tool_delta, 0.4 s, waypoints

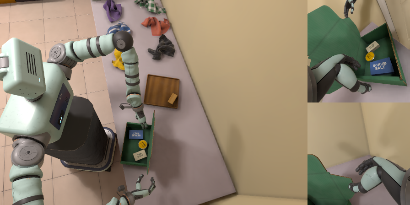R 66 977 39, 26 50 83, 96 0 -30, 36, tips 13 15 104, 18 64 105, 3 64 105. L 29 1072 351, 0 100 0, -57 1 82, 54, tips 13 -6 105, 18 -73 105, 4 -72 105. Base. Camera 1180, 9 91 41, 99 -10 0

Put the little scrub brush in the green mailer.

R501500501500500500501t500500500m500501500 L418560503500500482501t500500500i500500500m500499500 B500500500
